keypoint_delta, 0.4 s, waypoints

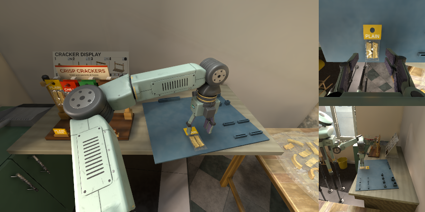R 160 404 396, 0 100 0, 98 0 22, 71. Base. Head -20 36. Camera 492, 0 59 81, 100 0 0

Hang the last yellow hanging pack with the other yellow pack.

R501561499502500501502499500 B500500500 E499500
